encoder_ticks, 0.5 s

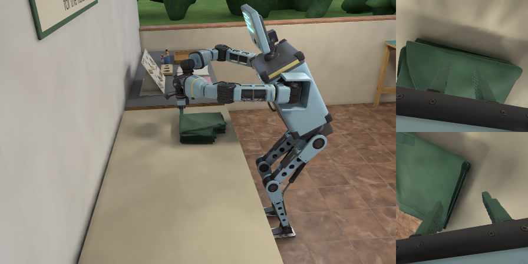R joints 130 36 -101 82 113 -72 7, 590 -152 952, 1 34 -94, 59 -76 -27, 72. L joints 121 4 -93 51 92 -88 47, 640 43 912, 3 1 -100, 0 -100 -1, 40. Torso joints 381. Base. Camera 619 1917 1764, -3 -89 -46, -100 5 -3
3522,2454,904,2986,3338,1224,2131,72,3428,2093,985,2629,3099,1046,2583,40,381,0,0,2048

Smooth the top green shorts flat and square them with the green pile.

3456,2556,966,3053,3372,1271,1932,85,3413,2076,983,2611,3089,1058,2583,40,380,0,0,2048
